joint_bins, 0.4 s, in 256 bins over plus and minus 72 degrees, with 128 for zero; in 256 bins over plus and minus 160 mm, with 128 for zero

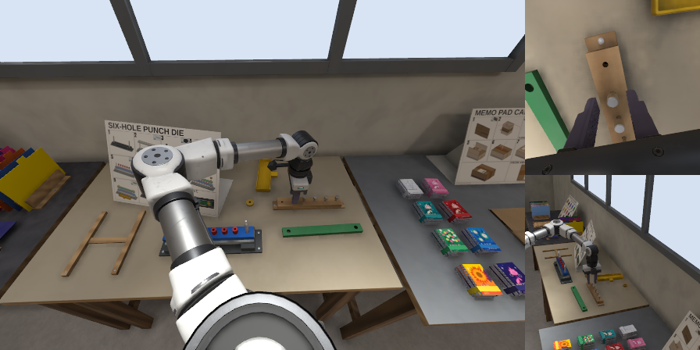R joints -38 96 97 108 86 81 20, 699 -130 57, -1 0 -100, 100 0 -1, 34. Torso joints 619. Base. Camera 251 -2 613, 71 -2 -71, -3 -100 0

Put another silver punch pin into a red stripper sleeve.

128 127 129 128 129 127 128 80 128 128 128 128
